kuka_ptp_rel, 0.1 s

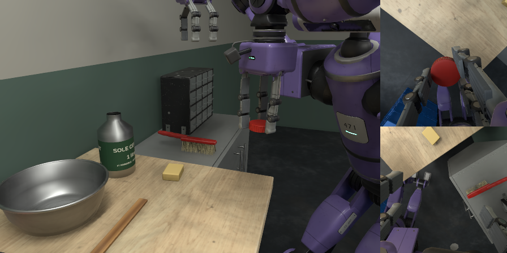R joints 28 137 29 95 138 -103 32, 445 -285 384, 0 0 -100, 0 -100 0, 128. L joints 152 68 -93 122 -57 84 87, 431 44 226, 0 0 -100, 10 -99 0, 40. Torso joints 393. Camera 815 529 411, -38 -87 -31, -91 40 -1

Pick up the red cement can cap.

R: PTP_REL {A1 -0.03, A2 0.03, A3 0.01, A4 -0.09, A5 0.01, A6 -0.02, A7 -0.06}
L: PTP_REL {A1 0.10, A2 0.32, A3 0.62, A4 0.10, A5 0.45, A6 0.71, A7 1.93}
L: GRIP(31.0)
